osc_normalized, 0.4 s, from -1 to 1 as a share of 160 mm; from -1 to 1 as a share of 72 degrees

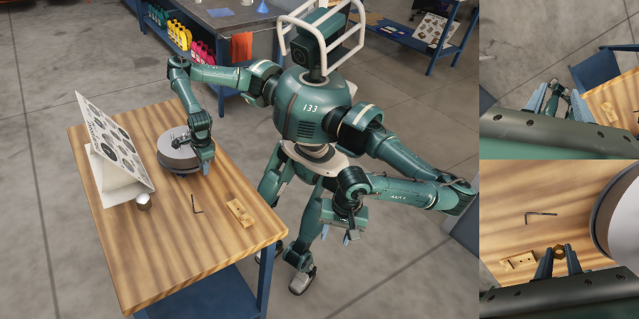R 405 -161 121, -1 0 -100, -30 -95 0, 23. L 383 359 206, 0 -1 -100, 50 -87 0, 46. Base. Camera 933 547 947, -53 -53 -67, -71 70 1

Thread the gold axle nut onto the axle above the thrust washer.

[-0.152, -0.519, 0.165, 0.005, -0.002, 0.119, 1.00, 0.000, 0.000, 0.000, 0.000, 0.000, 0.000, 0.15, 0.000, 0.000, 0.000]
